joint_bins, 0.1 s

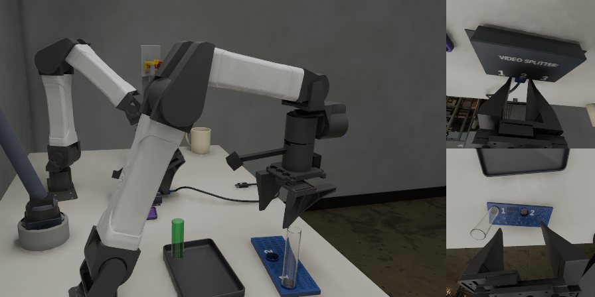R joints 0 23 77 79 88 0, 395 -294 120, 2 3 -100, -1 100 3, 75. L joints 37 -1 131 25 105 22, 322 136 22, 48 -5 -87, 19 98 5, 32. Camera -11 -821 432, 46 84 -27, 88 -47 4

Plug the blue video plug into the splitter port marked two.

128 128 128 128 128 128 255 128 126 123 135 128 128 109
